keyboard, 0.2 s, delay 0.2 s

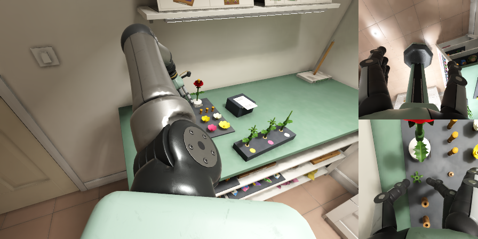R 23 524 811, 39 91 12, 32 -2 -95, 34, tips 0 -27 145, 23 100 132, 0 25 147, -23 96 135. L -432 311 -90, 0 100 0, 7 0 100, 126, tips 0 76 145, 23 -74 147, 0 -74 147, -23 -74 147. Base. Head -86 41. Camera 604, 0 66 76, 100 0 0

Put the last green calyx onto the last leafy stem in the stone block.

R> f1
